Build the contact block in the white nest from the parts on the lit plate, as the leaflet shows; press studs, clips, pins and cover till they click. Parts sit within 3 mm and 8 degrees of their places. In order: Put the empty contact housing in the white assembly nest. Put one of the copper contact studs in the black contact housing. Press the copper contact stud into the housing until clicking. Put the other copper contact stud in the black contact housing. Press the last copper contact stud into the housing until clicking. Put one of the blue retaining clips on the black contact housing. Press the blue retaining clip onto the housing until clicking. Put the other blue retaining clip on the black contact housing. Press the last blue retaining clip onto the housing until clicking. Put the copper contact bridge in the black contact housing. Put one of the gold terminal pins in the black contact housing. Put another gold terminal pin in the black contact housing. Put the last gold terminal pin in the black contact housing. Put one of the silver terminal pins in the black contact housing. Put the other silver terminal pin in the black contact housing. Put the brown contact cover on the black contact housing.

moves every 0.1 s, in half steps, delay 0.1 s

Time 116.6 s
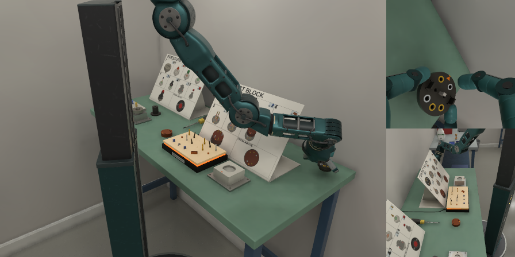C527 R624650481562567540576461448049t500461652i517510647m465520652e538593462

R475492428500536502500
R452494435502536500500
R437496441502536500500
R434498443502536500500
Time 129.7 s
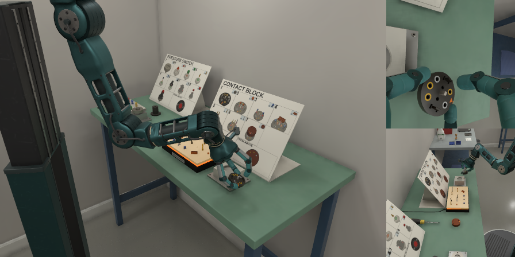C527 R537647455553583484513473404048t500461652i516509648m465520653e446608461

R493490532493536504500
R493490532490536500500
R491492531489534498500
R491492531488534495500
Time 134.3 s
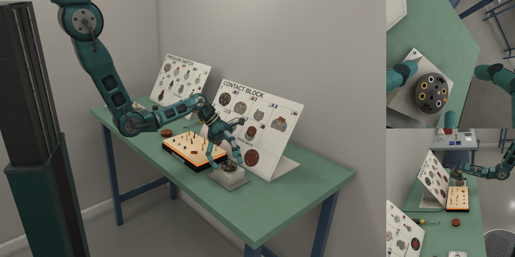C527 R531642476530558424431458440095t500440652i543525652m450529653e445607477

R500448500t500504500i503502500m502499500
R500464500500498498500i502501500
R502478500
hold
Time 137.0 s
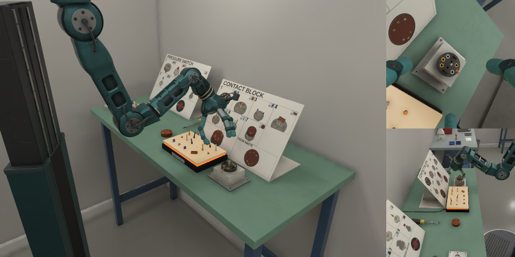C527 R524629493528585456432485428104t500439652i552530652m448530653e445607478

R480498546532504513500t500498500i498499500m502499500
R478498546532504515500t500503500
R479498548531506517500t500508500i495497500m506497500
R479500548529506520500t500503500i501501500m499500500
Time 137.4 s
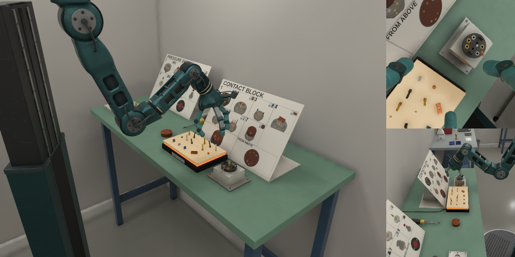C527 R519629504518596477431496428099t500440653i549528652m451528653e447606478

R481500548529506520500t500501500
R480500544528506520500
R485504532518504516500
R491504521511502512500
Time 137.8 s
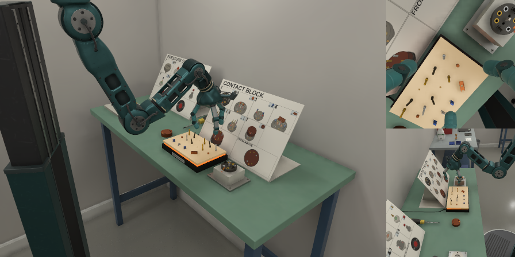C527 R515629514504600496428500431097t500442653i549528652m451528653e450605479

R497502511
R499502502502502501500
hold
hold
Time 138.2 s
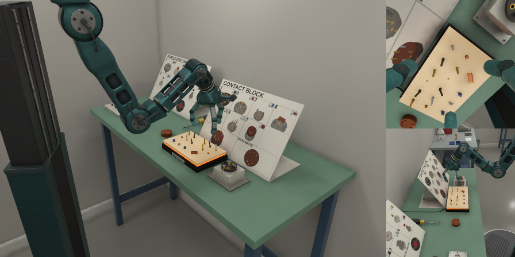C527 R514629516500600500427500432098t500443653i549528652m451528653e450605479

R501506496500490500500t500502500i497499500m502499500
R501514494500480500500t500508500i493496500m507496500
R500520490500474500500t500512500i489494500m510494500
R500522490500474500500t500511499i490494497m510494498
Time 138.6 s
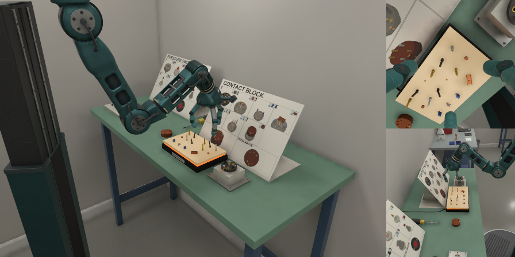C527 R514631515500600500434500425089t500447653i546526652m454526653e450606478

R499522488500474500500t500511493i490494492m510494492
R499522488500472500500t500511488i490494487m510494488
R499522488500472500500t500511486i489494487m511494486
R500522490500472500500t500512490i490494491m510494491
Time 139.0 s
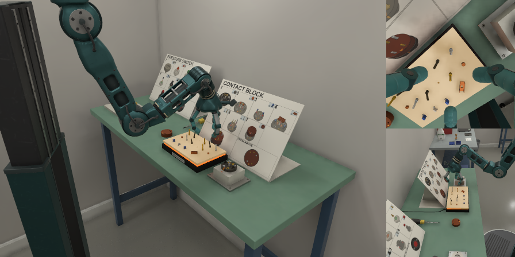C527 R514636513500600499450500413058t500462644i532518643m468519644e449606476

R500522490500474500500i490494496m510494495
R500522490500474500500i492495498m509495498
R500522490502472500500t500503499i490494499m510494499
R500522490502472500500t500503500i496497500m505497500
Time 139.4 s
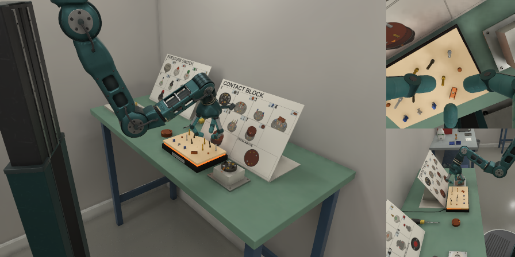C527 R514641511500600499468500405034t500472637i521512636m479512636e449606474

R500522490500472500500t500505500i496498500m504498500
R500522490500474500500t500506500i497498500m503498500
R500522490500474502500
R500524492500472500500t500505500
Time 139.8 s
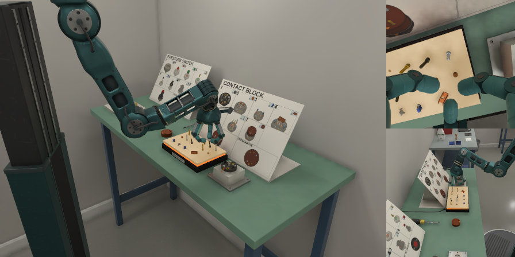C527 R513646509501600500488500401022t500478637i515509636m485509636e450606473

R500522492500472500500t500505500
R499522494500474500500
R499524496500474500500t500501499i497498499m503498499
R500524498500474500500t500501500i500500501m501500500
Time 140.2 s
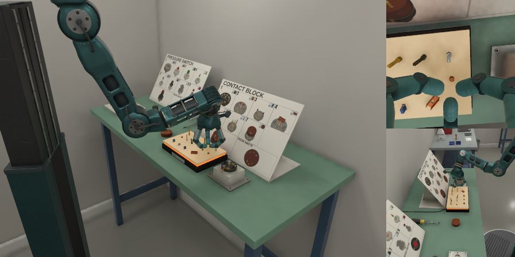C527 R513651507500600500508500400016t500483637i514508636m486508636e452606473

R501526498500482500500
R501526498i501501501m499501501
R500524498500498500500
R498516499
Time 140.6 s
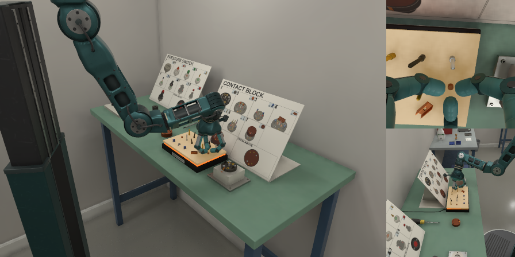C527 R513656507500600500519500402015t500484637i513508637m487508636e453605473

R500508500
R500502500
R500502500
hold
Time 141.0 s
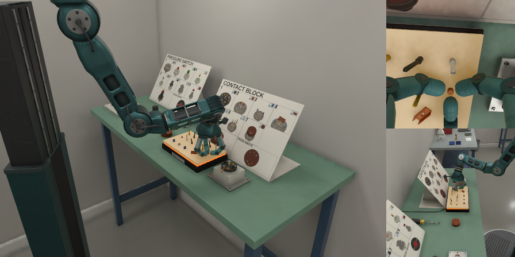C527 R513657507501600500519500402015t500484637i513508637m487508636e453605473

Rt500503500i498499500m502499500
Rt500505500i496497500m504498500
Rt500505500
Rt500505500i496497500m504498500
Rt500504500i496498500m504498500
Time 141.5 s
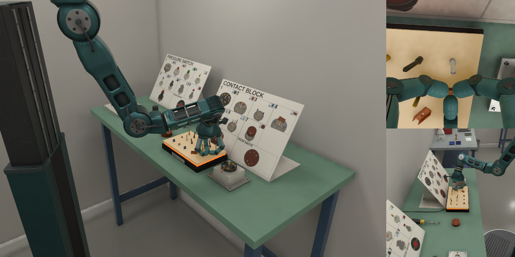C527 R513657507501600500519500402006t500489636i509505636m490506636e453605473

Rt500504500i496498500m504498500
Rt500500499i498499499m502499499
Rt500502497i496498496m504498496
hold
hold
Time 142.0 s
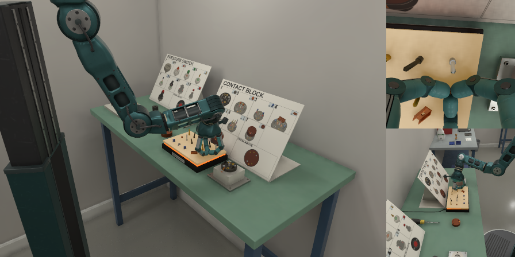C527 R513657507501600500519500402003t500490636i508505636m491505636e453605473

Rt500502499
hold
hold
R500492500
R500482500500502500500
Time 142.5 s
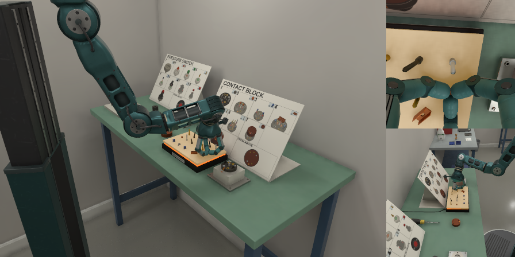C527 R513657507500600500519500402003t500490636i508505636m492505636e453605473

R502466500500508500500
R501456498500518500500
R507454488500528500500
R513460478500536500500
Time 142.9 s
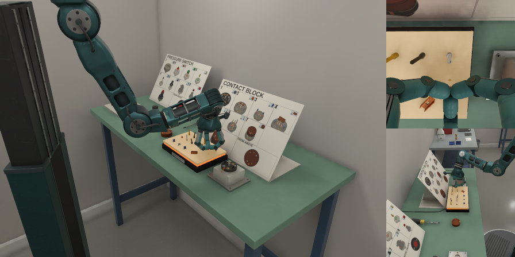C527 R514649506501600500507500400003t500490636i508505636m492505636e452605472

R521474468500538500500
R524486461500538500500
R526494457498540500500
R526498457498540500500
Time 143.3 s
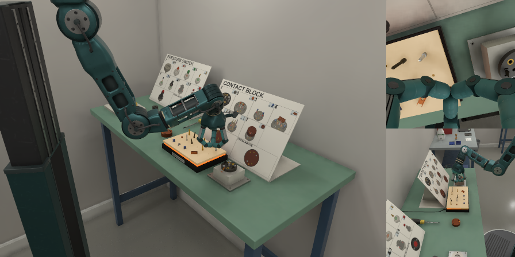C527 R519645498500600500478500402003t500490636i508505636m492505636e452606470

R528500456500538500500
R528500456500538500500
R526500457500538500500
R526500457500538498500
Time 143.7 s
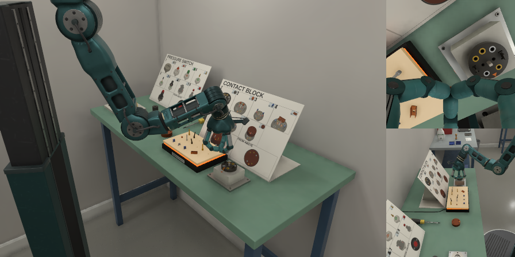C527 R524645490500600500455500411003t500490636i508505636m492505636e453606468

R526500457500540498500
R527502458498540500500
R527504458498538500500
R524508461500534498500
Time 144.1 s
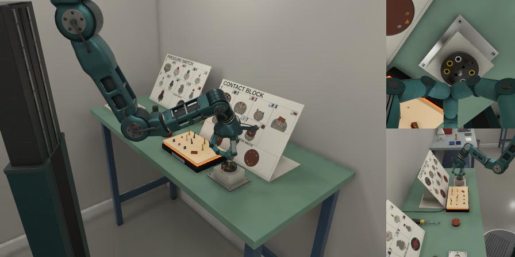C527 R529645481500600500431500427003t500490636i508505636m492505636e454605466

R515514476500522498500
R506516490500510500500
R501510498
hold
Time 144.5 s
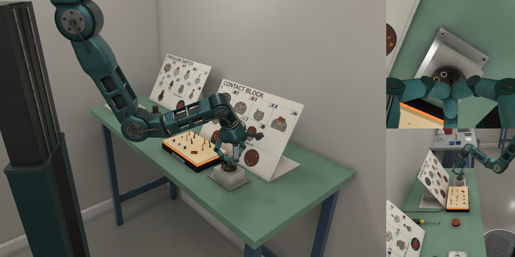C527 R532648476500600500422500438003t500490636i508505636m492505636e454605465

hold
hold
R498506500
R498510500
R500512500
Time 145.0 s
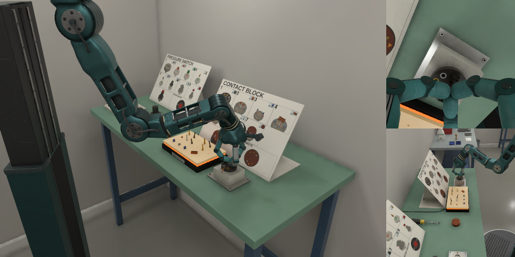C527 R532649476500600500422500438003t500490636i508505636m492505636e454605465

R502510500
R500506500
hold
hold
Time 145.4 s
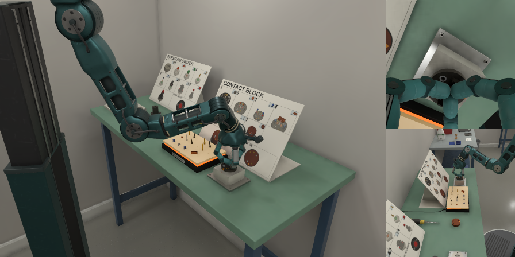C527 R532651476500600500422500438003t500490636i508505636m492505636e453605465

Ri497498498m502499499
Rt500501500i499499500m501499500
Rt500499500i501500500m499500500
Rt500498500i501501500m499501500
Rt500497500i502501500m498501500
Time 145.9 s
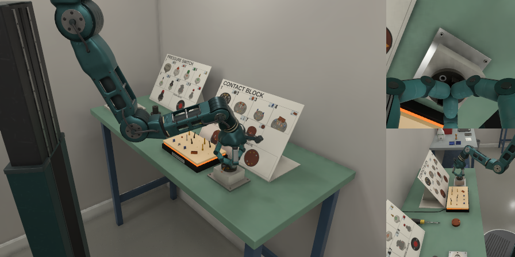C527 R532650476500600500422500438004t500489636i509505636m491505636e453605465

Rt500494500i505503500m495503500
hold
Rt500497500
hold
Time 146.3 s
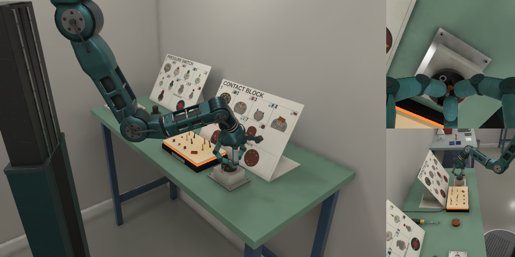C527 R532651476500600500422500438015t500484636i513508636m487508636e453605465

Rm499501501
hold
R500496500
R500490500i501500500
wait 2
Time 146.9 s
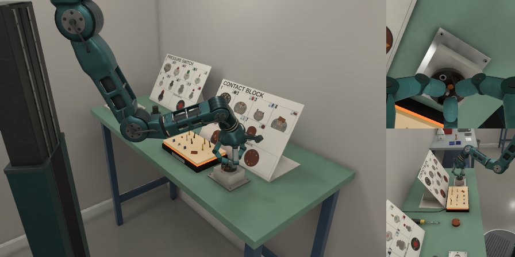C527 R532649476500600500422500438016t500484636i514508636m486508636e453605465

hold
R494500491
R488500484
R486508485
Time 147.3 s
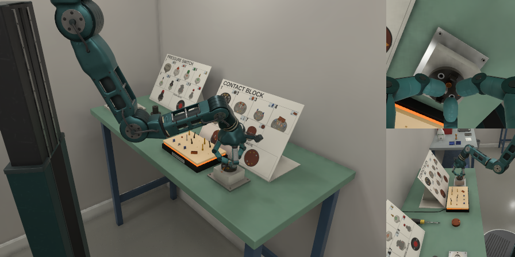C527 R531649475500600500422500438016t500484636i514508636m486508636e452606464

R489514488
R494518493
R500518498
R500518500t500499501
